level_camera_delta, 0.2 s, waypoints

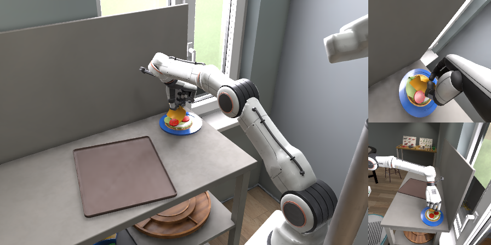R -9 823 1393, 0 100 0, 59 0 80, 0, tips 24 62 153, 25 85 156, 9 64 89, -15 61 79, -31 59 72. Camera 907, 1 54 84, 100 -2 0

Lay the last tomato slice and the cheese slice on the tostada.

R507511509500500500501t501503499i500497499m500500500r500500500l501500500
